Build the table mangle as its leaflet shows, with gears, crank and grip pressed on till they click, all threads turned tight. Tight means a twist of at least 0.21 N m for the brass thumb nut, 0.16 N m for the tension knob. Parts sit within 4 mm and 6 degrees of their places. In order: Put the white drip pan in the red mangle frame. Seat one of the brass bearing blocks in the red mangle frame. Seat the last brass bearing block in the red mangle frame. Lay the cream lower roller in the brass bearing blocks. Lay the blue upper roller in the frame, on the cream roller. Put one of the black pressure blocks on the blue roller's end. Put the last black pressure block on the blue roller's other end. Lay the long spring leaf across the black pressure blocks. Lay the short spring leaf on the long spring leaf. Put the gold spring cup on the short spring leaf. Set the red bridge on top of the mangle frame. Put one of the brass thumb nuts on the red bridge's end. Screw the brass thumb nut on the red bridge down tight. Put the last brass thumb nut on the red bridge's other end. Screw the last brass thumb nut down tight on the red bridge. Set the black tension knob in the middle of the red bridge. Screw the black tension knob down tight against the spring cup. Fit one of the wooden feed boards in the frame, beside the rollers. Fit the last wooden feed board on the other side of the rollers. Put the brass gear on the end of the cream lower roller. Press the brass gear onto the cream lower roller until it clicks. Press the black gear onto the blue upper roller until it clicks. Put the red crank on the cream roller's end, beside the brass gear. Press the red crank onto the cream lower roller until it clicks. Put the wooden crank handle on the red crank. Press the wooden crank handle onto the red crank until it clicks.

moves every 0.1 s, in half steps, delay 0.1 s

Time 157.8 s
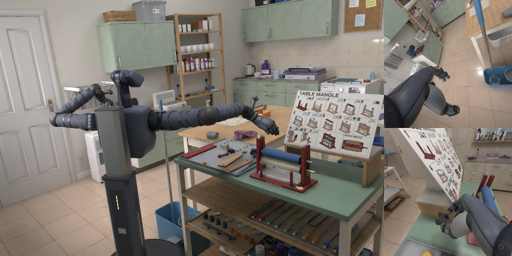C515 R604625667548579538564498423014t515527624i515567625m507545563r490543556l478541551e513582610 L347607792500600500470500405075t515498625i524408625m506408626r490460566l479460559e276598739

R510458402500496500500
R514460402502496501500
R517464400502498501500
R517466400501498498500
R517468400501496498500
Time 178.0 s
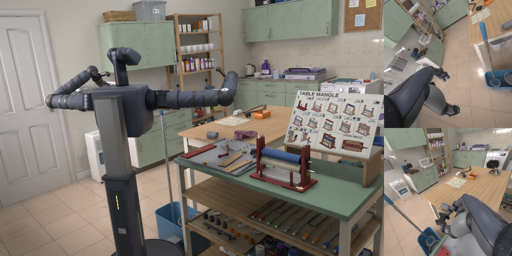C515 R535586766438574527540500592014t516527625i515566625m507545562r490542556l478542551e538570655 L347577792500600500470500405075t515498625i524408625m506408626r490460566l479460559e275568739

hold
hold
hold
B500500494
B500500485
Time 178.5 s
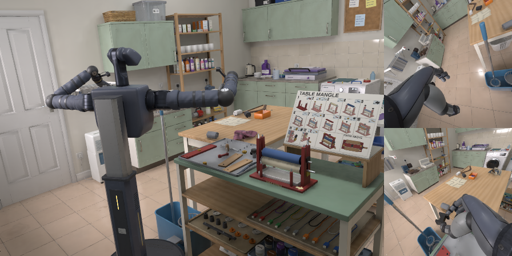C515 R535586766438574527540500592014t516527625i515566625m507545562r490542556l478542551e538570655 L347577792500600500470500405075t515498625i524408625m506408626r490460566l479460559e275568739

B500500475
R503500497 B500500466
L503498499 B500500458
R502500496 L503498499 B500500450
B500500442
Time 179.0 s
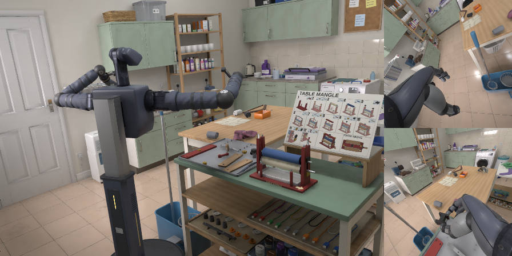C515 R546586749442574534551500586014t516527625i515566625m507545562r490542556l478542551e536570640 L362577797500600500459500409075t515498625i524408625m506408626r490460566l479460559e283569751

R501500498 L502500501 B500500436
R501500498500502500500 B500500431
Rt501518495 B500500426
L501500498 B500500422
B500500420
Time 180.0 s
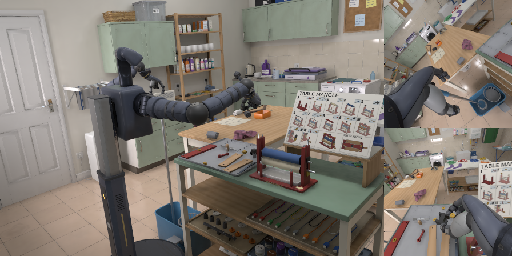C515 R566586657470574560589500545014t515527625i515566625m507545562r490542556l478542551e500570572 L437577796500600500416500445075t515498625i524408625m506408626r490460566l479460559e344569799

B500500427
B500500433
B500500439
B500500446
L497500501 B500500453
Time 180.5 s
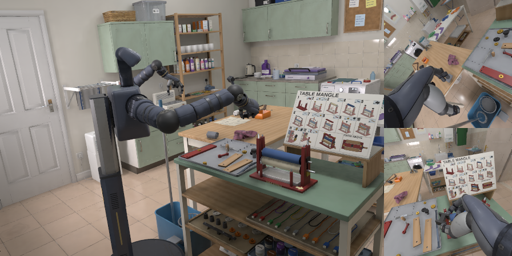C515 R557586614486574566598500521014t515527625i515566625m507545562r490542556l478542551e471570548 L468577782500600500405500468075t515498625i524408625m506408626r490460566l479460559e381569809

Rt500518495 B500500461
R500498504 B500500470
L499500502 B500500479
R501500503498498499500 L498500504 B500500488
R501500503
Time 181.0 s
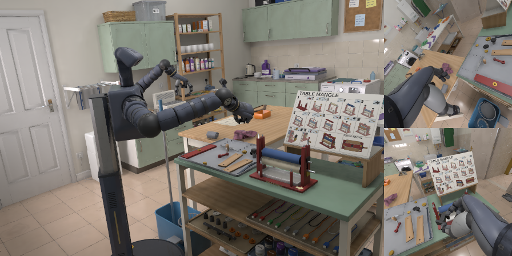C515 R550586596494574567600500509014t514527624i515566625m507545562r490542556l478542551e455570539 L481577773500600500402500480075t515498625i524408625m506408626r490460566l479460559e399569810

hold
hold
hold
hold
R525502522500506500500
R552504546499512502500
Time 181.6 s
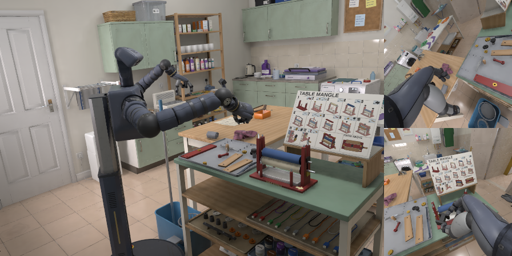C515 R550586596494574566600500510014t514527624i515566625m507545562r490542556l478542551e454570539 L481577773500600500402500480075t515498625i524408625m506408626r490460566l479460559e400569809

R572504566497520503500
R580506573495528502500
R577508574495534502500
R570510571495538502500
R561512565495538502500
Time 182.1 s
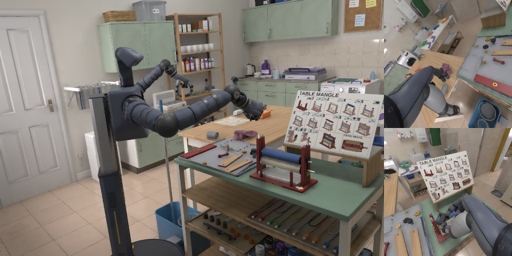C515 R568588612505576564599502490014t514527624i515566625m507545562r490542556l478542551e472574548 L481577773500600500402500480075t515498625i524408625m506408626r490460566l479460559e400569809

R552520557495538502500
R541528552497538501500e545500541
R528536551498538499500
R510546543500538496500
R493558536501538494500
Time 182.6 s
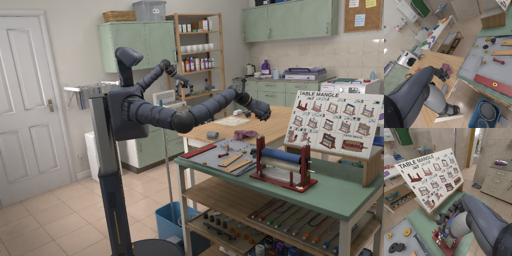C515 R581594628525579557590503456014t514527624i515566625m507545562r490542556l478542551e486575560 L481577773500600500402500480075t515498625i524408625m506408626r490460566l479460559e400568809

R479564528503538493500
R473568523505534493500
R478566517505528493500
R486556513502522494500
R492534508501512498500e506512511
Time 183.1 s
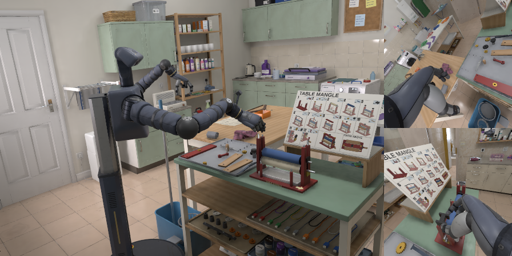C515 R578611635546575548572500430014t514527624i515566625m507545562r490542556l478542551e489584565 L481577773500600500402500480075t515498625i524408625m506408626r490460566l479460559e400568809

hold
hold
Rt503518495
hold
hold
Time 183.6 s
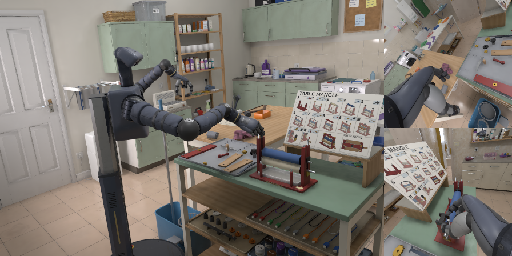C515 R577615636549574545568500427014t514527624i515566625m507545562r490542556l478542551e490585567 L481577773500600500402500480075t515498625i524408625m506408626r490460566l479460559e400568809

R501498498
R500498496
hold
hold
hold
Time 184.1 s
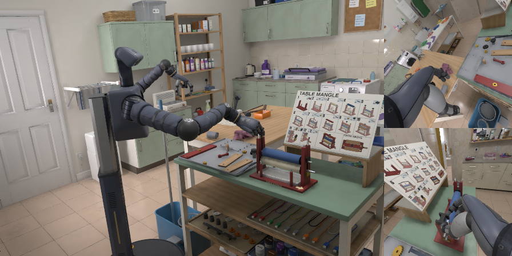C515 R577615635549574545568500427014t515527625i515566625m507545562r490542556l478542551e489585566 L481577773500600500402500480075t515498625i524408625m506408626r490460566l479460559e400568809

R499500502500502500500
R499502502501500498500
R498504504502498496500
R498506504503498497500
R499508502
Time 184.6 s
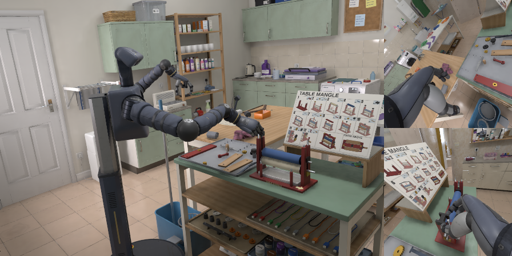C515 R577615636550573546568499427014t515527625i515566625m507545562r490542556l478542551e489586566 L481577773500600500402500480075t515498625i524408625m506408626r490460566l479460559e400568809

R500510500
R500510500
R500510500
R500510500
R500512500
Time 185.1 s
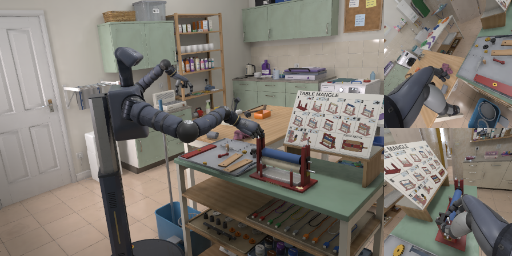C515 R577618636550573547568500427014t515527625i515566625m507545562r490542556l478542551e489587566 L481577773500600500402500480075t515498625i524408625m506408626r490460566l479460559e400568809

R500512500
R500508500
hold
hold
hold
R498516499498500499500
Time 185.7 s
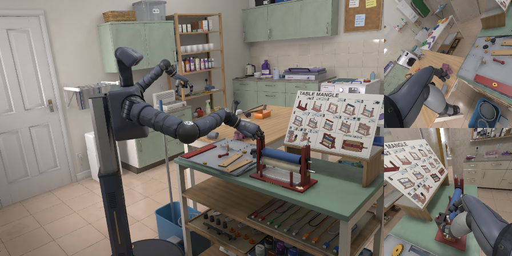C515 R577620636550573547568500427014t515527625i515566625m507545562r490542556l478542551e489588566 L481577773500600500402500480075t515498625i524408625m506408626r490460566l479460559e400568809

R498534499497498497500
R498542499498498495500
R500540500498500495500t501518495
R500534500e499508502
R498528499
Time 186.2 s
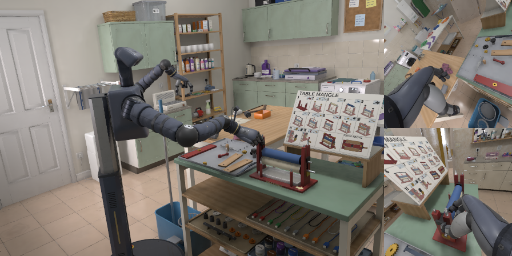C515 R577629636552572546569496428014t515527624i515566625m507545562r490542556l478542551e488592566 L481577773500600500402500480075t515498625i524408625m506408626r490460566l479460559e400568809

R498522499
R500520500
R500512500
hold
hold
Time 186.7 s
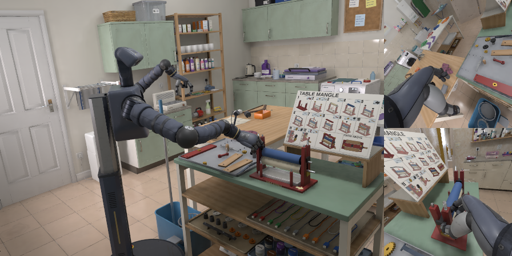C515 R576634636552572546569496428014t515527624i515566625m507545562r490542556l478542551e487593567 L481577773500600500402500480075t515498625i524408625m506408626r490460566l479460559e400568809

hold
Rt500509498i501491498
Rt500501500i500499500
Rt500498500i500502500
Rt500497500i500503500
Rt500497500i500504500
Rt500494500i500508500m500499503r500499502l500499501
Ri500509500m500498507r500497503l501498505
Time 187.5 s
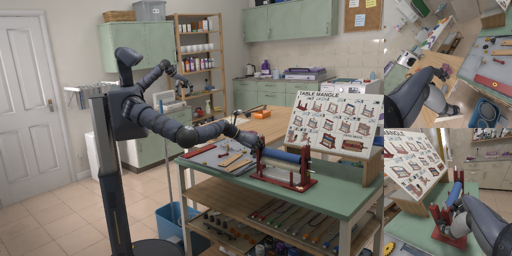C515 R576634636552572546569496428018t514523625i515568625m507545562r490542556l478542551e487594567 L481577773500600500402500480075t515498625i524408625m506408626r490460566l479460559e400568809

Rt500497500i500509500m500499508r500499506l500499503
Ri500507500m499500506r500499504l501498504
Rm499500505r500500503l501498503
Rr500500502
Rr500500502l500500502
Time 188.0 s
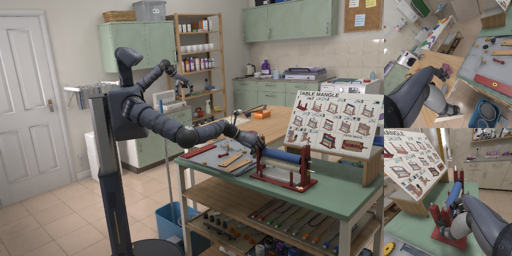C515 R576634636552572546569496428026t514519625i515578625m506543572r490540562l479539556e487594567 L481577773500600500402500480075t515498625i524408625m506408626r490460566l479460559e400568809

Ri500499500r500500502
Rr500500502l500500501
Ri500497501r500500502l500500501
R497494497l500500501
R489480491i500497500
R481470483
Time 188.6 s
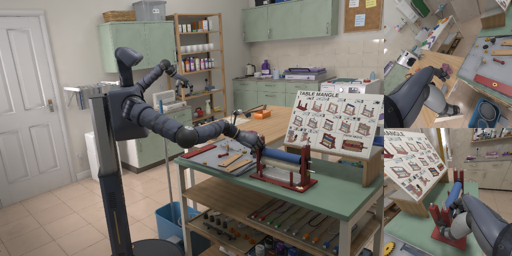C515 R576633635552572546569496428025t514519625i515576626m506543574r490540566l478539559e487593567 L481577773500600500402500480075t515498625i524408625m506408626r490460566l479460559e400568809

R478464480
R476466479
R478468480
R485476485
hold
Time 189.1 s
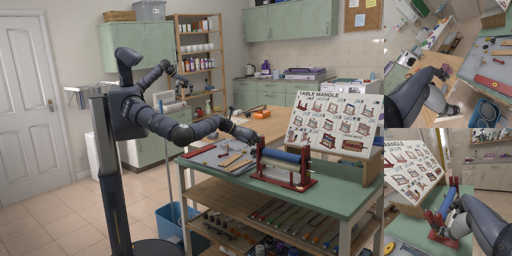C515 R570624630552572546569496427025t514519625i515575625m506543574r490540566l478539559e483589560 L481577773500600500402500480075t515498625i524408625m506408626r490460566l479460559e400568809

hold
R500500500
hold
Rt501499500i500501500m500500501
Rt500493501i501509502m500501512
Rt500482501i504520501m499514534
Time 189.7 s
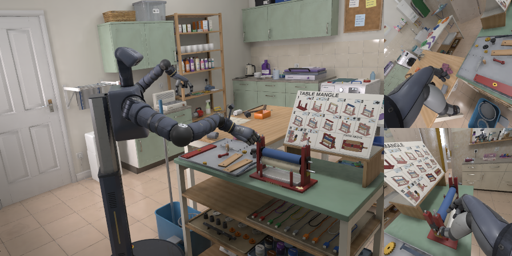C515 R570623630552572546569496428025t515519625i515575625m506543574r490540566l478539559e482589559 L481577773500600500402500480075t515498625i524408625m506408626r490460566l479460559e400568809

Rt500474499i504522500m498544547
Rt501476497i506519498m501558537
Ri505513497m502547516
Rm502525502
Ri502503499
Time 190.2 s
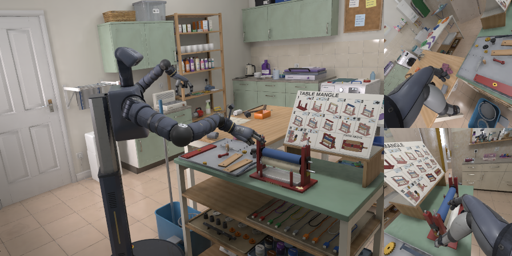C515 R570623629552572546569496428095t515490623i522603625m506597626r490540566l478539559e482589559 L481577773500600500402500480075t515498625i524408625m506408626r490460566l479460559e400568809

hold
hold
hold
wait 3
R475512507495500507500t499510502i500494501m500495500
R449526517490500513500t499517502i500487501m500488500e504498502
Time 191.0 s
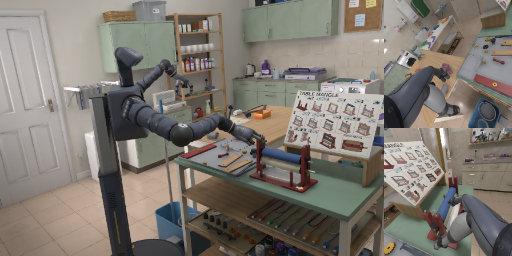C515 R570623629552572546569496428096t516488623i524605625m506606625r490540566l478539559e482589559 L481577773500600500402500480075t515498625i524408625m506408626r490460566l479460559e400568809

R437536530487500520500t500516501m500488500
R438540543484502526500t500511500m500488500
R453546558484502528500t500510500i500493499m500488500
R474550570481502529500t500514500i500490500m500488500
R502552577479502528500t500513500i500489500m500488500e562518599
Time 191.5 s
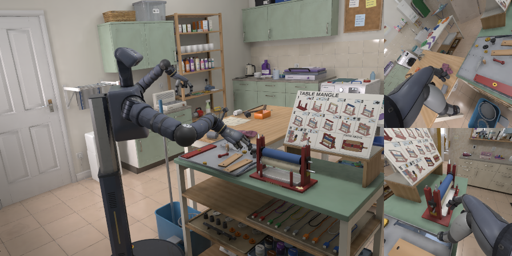C515 R555633638538585536568500427067t515508625i524590626m506589625r490540566l478539559e487591566 L481577773500600500402500480075t515498625i524408625m506408626r490460566l479460559e400569809

R523552579478502525500t500510500i500489500m500488500e561512611
R539550571476500525500t500509500i500489500m500488500
R550546561476500525500t500508500i500488500m500489500
R555542543477500523500t500503500i500494500m500494500
R554538527478498521500i500497500m500499500
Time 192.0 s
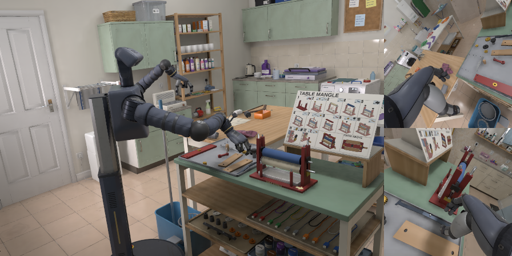C515 R560648657515598516567501426031t515525625i524572626m506570626r490540566l478539559e502595595 L481577773500600500402500480075t515498625i524408625m506408626r490460566l479460559e400569809

R547536512481498518500t500505499i500497499m500497499
R538534503483500514500t500501500i500499500m500499500
R520522498491500507500t501507498i500496499m500496499r500500499
Rt500499500i500499500m500501500r499500500
Rm500501500
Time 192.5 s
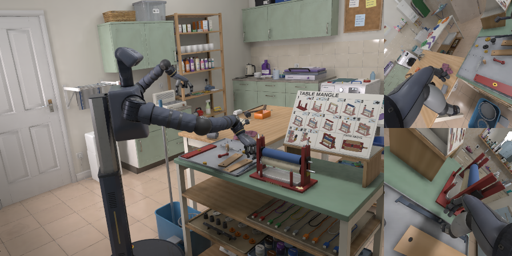C515 R571657660500600500568500427023t515528624i524567625m506566625r490540566l478539559e505595615 L481577773500600500402500480075t515498625i524408625m506408626r490460566l479460559e400569809

R499500497500500500500r500500501
hold
hold
R502520501
R502536501
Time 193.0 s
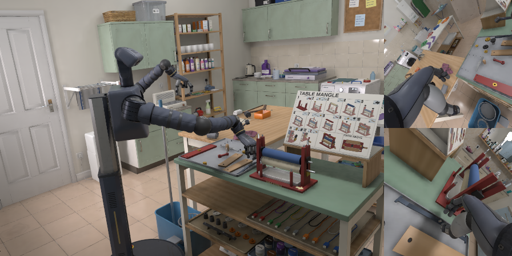C515 R571657660500600500568500427024t515527624i524566625m506566625r490540566l478539559e504595615 L481577773500600500402500480075t515498625i524408625m506408626r490460566l479460559e400569809

R500536500
R502524501
R500518500
R499516502
R497512503
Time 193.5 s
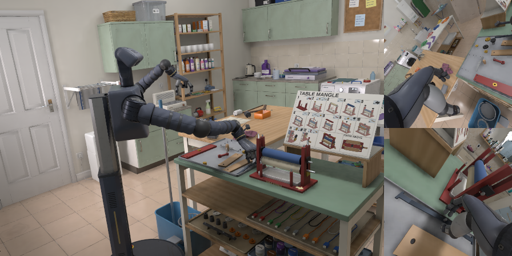C515 R571665660500600500568500427024t515527624i524566625m506566625r490540566l478539559e503599618 L481577773500600500402500480075t515498625i524408625m506408626r490460566l479460559e400569809

R494508504
R492504508e501496503
R492502509
R492504508i500498500
R495504507
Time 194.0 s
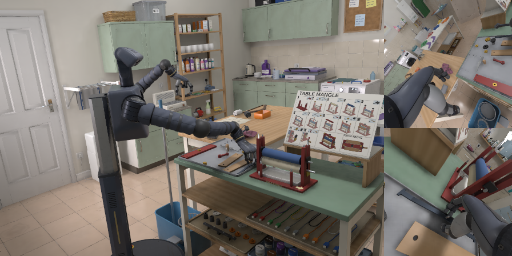C515 R570667661500600500568499426026t515527624i524570626m506567625r490540566l478539559e503599619 L481577773500600500402500480075t515498625i524408625m506408626r490460566l479460559e400569809

Ri500494499
Rt500504500i500496499
R498504504t500505500i499497499
hold
Rt500504500i500498499
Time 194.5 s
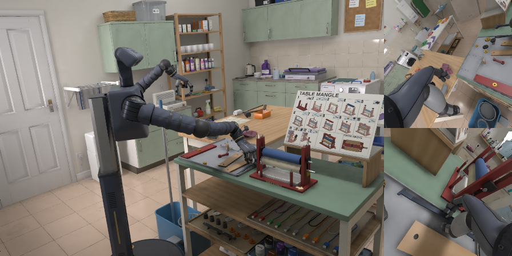C515 R569667661501600499568499426024t515530624i524571626m506567625r490540566l478539559e503599619 L481577773500600500402500480075t515498625i524408625m506408626r490460566l479460559e400569809

Rt500504500i500498500
Ri500499500
Rt500504500i500499500
hold
Rt500504500
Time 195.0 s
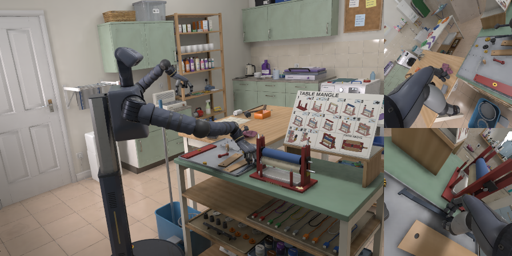C515 R569667662500600499568499426019t515536624i524572626m506567625r490540566l478539559e503599619 L481577773500600500402500480075t515498625i524408625m506408626r490460566l479460559e400569809

Rt500504500
R500502500
Rt500504500
Rt500500499m500499500
Rt500505498i499495499m500497499r500500499l501500499
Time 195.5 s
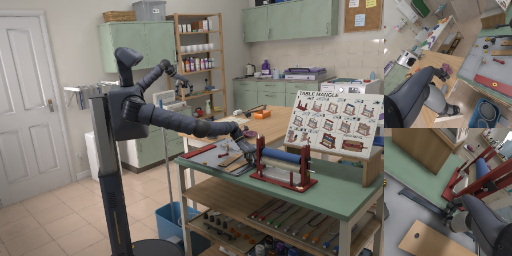C515 R569667662500600500568500427014t515541625i524573626m506567625r490540566l478539559e503599619 L481577773500600500402500480075t515498625i524408625m506408626r490460566l479460559e400569809

Rt501511495i499491498m500494498r500500497l501500497
Rt501515494i499490498m500492497
Rt501513495i499490498r500500497l501500497
R497500503t501511496m499491497r500500497l501501497
Rr500500497
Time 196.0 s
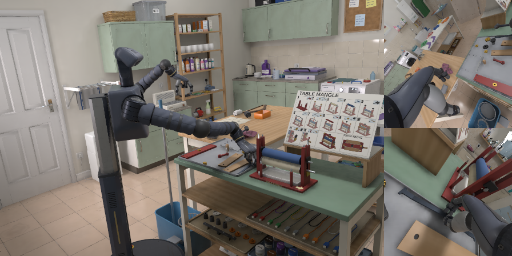C515 R570667662500600499568499427009t515545623i524571625m507567625r490540563l479539556e503599619 L481577773500600500402500480075t515498625i524408625m506408626r490460566l479460559e400569809

Rr500500497l500500498
Rr500500497l500500498
R497498503
R497486503
R497470503r500501498l500501499
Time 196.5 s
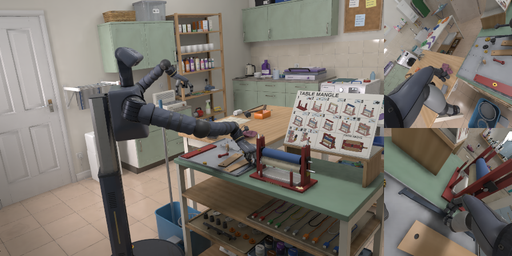C515 R569667662500600499568500427009t515545623i524571626m506567625r490540559l479540553e503599619 L481577773500600500402500480075t515498625i524408625m506408626r490460566l479460559e400569809

R499446502
R500428496
R492412483498494499500t501512495m500491496r499501499l500501499
R481408472496486498500t501506497i500497499m500497499e508456436 L501500498
R474404465496478498500r499502499l500501499e505450424
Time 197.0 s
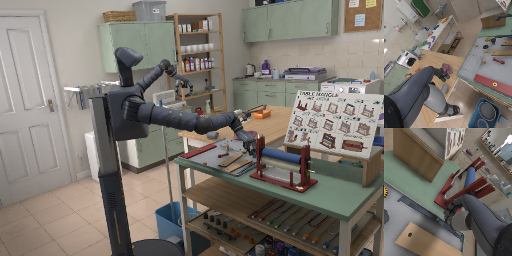C515 R568649660501600499570499429000t516552620i523563624m506559622r490541557l478541551e505593613 L481577773500600500402500480075t515498625i524408625m506408626r490460566l479460559e400569809

R477422468496478500500t499491505i501500502m500500503r500499510l501498509e501458437
R487460484r500499510
Ri501499502m500498502
Ri500495500m500496500l500500502
R501502503t500499500i500493500m500495500
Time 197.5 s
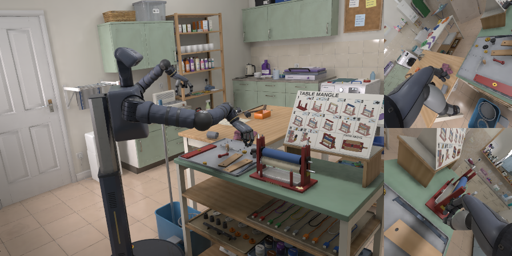C515 R564636655502600497578497438002t515544625i524562626m506558626r490540566l479539560e506585601 L481577773500600500402500480075t515498625i524408625m506408626r490460566l479460559e400569809

Ri500493500m500495500
Ri500494500m500495500
R501508503500502500500t500491500i500502500m500505500
R508532512500508500500t500484500i500511500m500513500
R515556522502514501500
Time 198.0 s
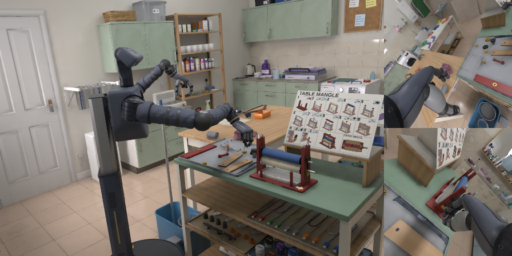C515 R564638656501600497577497436002t515539625i524556626m506556625r490540566l479539560e506586602 L481577773500600500402500480075t515498625i524408625m506408626r490460566l479460559e400569809

R522566520504516502500
R522564514504514502500
R519558506504514500500
R514546502503510497500
R509524499503506499500
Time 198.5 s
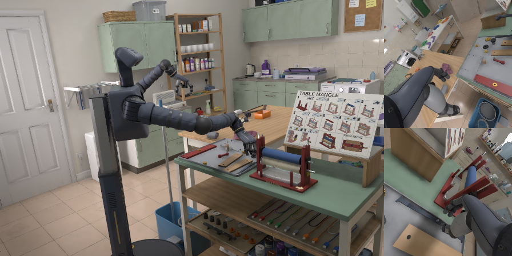C515 R570654660500600500568500427024t515527625i524566626m506566626r490540566l479539560e505594613 L481577773500600500402500480075t515498625i524408625m506408626r490460566l479460559e400569809

hold
hold
hold
hold
R501518498498500499500
R501534498e497508507
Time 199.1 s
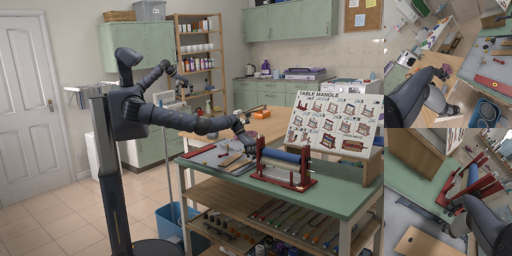C515 R570656660500600500567500426024t515527625i524566626m506566626r490540566l479539560e505595615 L481577773500600500402500480075t515498625i524408625m506408626r490460566l479460559e400569809

R500540500
R500534500
R498528499500498500500
R498518499
R500510500
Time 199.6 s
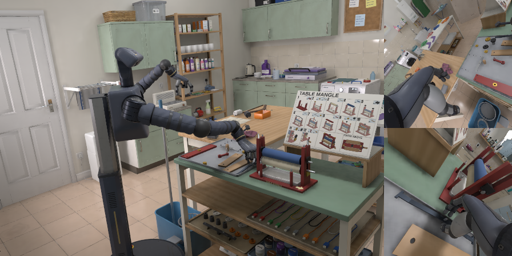C515 R570665660500600500567500426024t515527625i524566626m506566626r490540566l479539560e503598617 L481577773500600500402500480075t515498625i524408625m506408626r490460566l479460559e400569809

R500504500
hold
Rt500506500i500493500m500495500
Rt500507500i500492500m500494500
Ri500492499m500494500
Rt500506500i499497499m500494500
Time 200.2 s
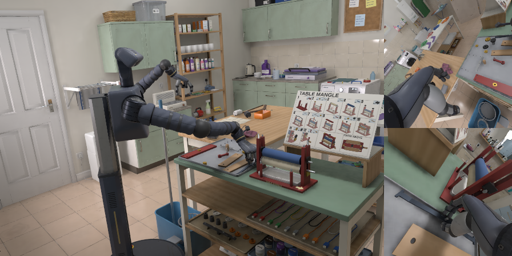C515 R571666660500600500567500426016t515531625i524563627m506562626r490540566l479539560e503599618 L481577773500600500402500480075t515498625i524408625m506408626r490460566l479460559e400569809

Rt500500499m500494499
Rm500494499
Rt500505498i500496499m500497498
Rt501514497i499493498m500496498r500500498l500500498
Rt502520494i499491497m500494497r500500497
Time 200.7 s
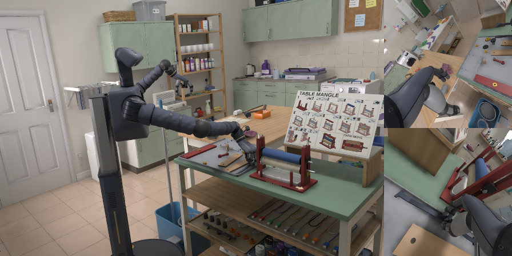C515 R570666660500600500567500426010t515532624i524559626m506556626r490540566l479539560e503599618 L481577773500600500402500480075t515498625i524408625m506408626r490460566l479460559e400569809

Rt502519494m500493496l501500497
Ri498492497m499492496r500500497
Rr500500497l501501497
Rt501509497i499496498m500496498
Rt501509497i500498500m500495498r500500497l500500498
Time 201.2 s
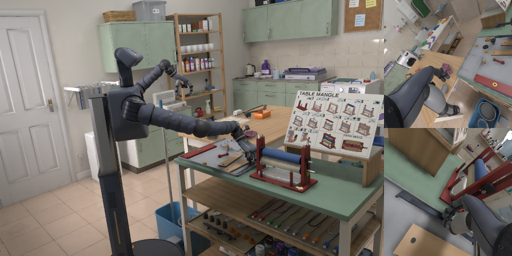C515 R570665660501600500567500426001t515539623i523553624m506556624r490540562l479539556e503599618 L481577773500600500402500480075t515498625i524408625m506408626r490460566l479460559e400569809

Rt501511496l500500498
Rt501509497m500496498
R501506498500500500500t500503499i500500499m500499499r500500501l500501500
R501504498t500499500i500501500m500501500l500500501
Rt500498500i500503500m500502500
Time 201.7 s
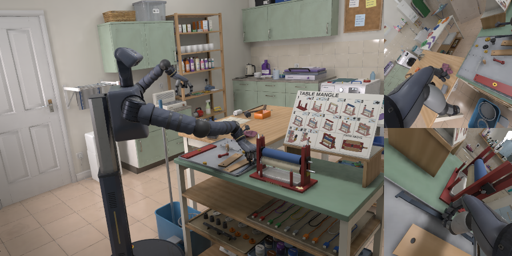C515 R570665660501600500567499426001t515538624i523553624m506555624r490540559l479540553e503599618 L481577773500600500402500480075t515498625i524408625m506408626r490460566l479460559e400569809

R501504498t500497500i500504500m500504500
R499508497t500496500i500506500m500505500
R499510497t500494500i501509501m500506500r500500502l500500502
R501510498t500494501i501509502m500505501r500501503l501499503
R500508500i501505501r500501503
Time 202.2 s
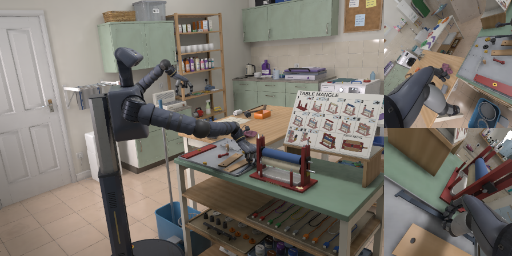C515 R570667660501600500567499426013t515532624i523560624m506561624r490540561l478540555e503599617 L481577773500600500402500480075t515498625i524408625m506408626r490460566l479460559e400569809

Rt500499500i501505501r500500502l501499502
R500508500501502503500i501505502m500503502r500500502l500500502
Rt500506500i501501502m500498501r500499502l500500502
Ri500499501m500497501
Rt500505500i500497500m500496500r500500501
